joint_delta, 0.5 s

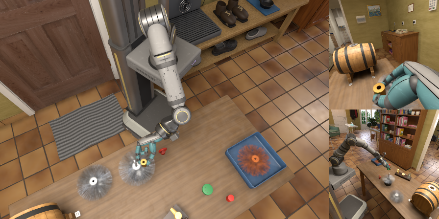R joints 66 34 28 105 83 -61 12, 338 -465 216, 39 -70 -60, -88 -48 0, 8, tips 13 25 104, 13 53 105, 6 38 53. Torso joints 528. Base. Camera 517 -577 956, -30 38 -87, 79 61 0

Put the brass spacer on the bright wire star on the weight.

R529480473544480525531492t501512496i502488496m500500500 B500500500
